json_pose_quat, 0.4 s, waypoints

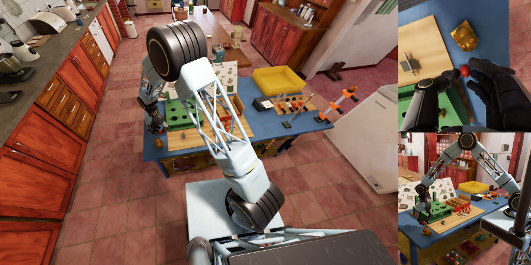R 610 393 78, -1 -1 -100, 27 96 -1, 21, tips 0 -21 175, 30 17 177, 0 23 178, -30 16 177. Base. Camera 11 194 860, 57 -8 -82, -14 -99 0
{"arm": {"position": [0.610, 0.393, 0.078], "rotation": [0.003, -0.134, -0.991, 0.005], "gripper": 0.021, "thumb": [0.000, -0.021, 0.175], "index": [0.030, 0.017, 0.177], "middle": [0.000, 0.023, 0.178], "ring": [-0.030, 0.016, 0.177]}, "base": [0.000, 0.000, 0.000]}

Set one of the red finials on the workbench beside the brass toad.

{"arm": {"position": [0.616, 0.402, 0.036], "rotation": [0.000, -0.136, -0.991, 0.003], "gripper": 0.006, "thumb": [0.000, -0.017, 0.173], "index": [0.030, 0.016, 0.177], "middle": [0.000, 0.015, 0.176], "ring": [-0.030, 0.017, 0.177]}}
